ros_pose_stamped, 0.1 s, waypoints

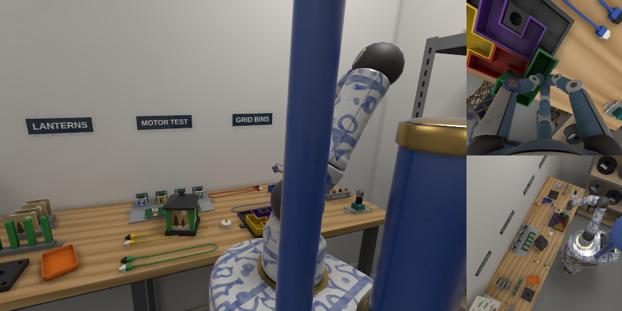R 291 -279 79, 17 -5 -98, -30 -95 0, 0, tips 0 -8 146, 5 5 146, -6 5 145. Base. Camera -225 383 478, 78 -58 -25, -60 -80 0
pose: {position: {x: 0.2914, y: -0.2788, z: 0.0793}, orientation: {x: 0.985, y: -0.150, z: 0.088, w: 0.014}}
gripper: {position: 0.0000}
thumb: {thumb_x: 0.0000, thumb_y: -0.0084, thumb_z: 0.1462}
index: {index_x: 0.0052, index_y: 0.0048, index_z: 0.1456}
middle: {middle_x: -0.0056, middle_y: 0.0048, middle_z: 0.1450}
base: {forward: 0.0000, left: 0.0000, turn_left: 0.000}

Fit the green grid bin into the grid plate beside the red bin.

pose: {position: {x: 0.2913, y: -0.2794, z: 0.0778}, orientation: {x: 0.984, y: -0.153, z: 0.088, w: 0.013}}
gripper: {position: 0.0185}
thumb: {thumb_x: 0.0000, thumb_y: 0.0131, thumb_z: 0.1329}
index: {index_x: -0.0168, index_y: -0.0109, index_z: 0.1274}
middle: {middle_x: 0.0160, middle_y: -0.0099, middle_z: 0.1271}
base: {forward: -0.0001, left: 0.0000, turn_left: 0.000}
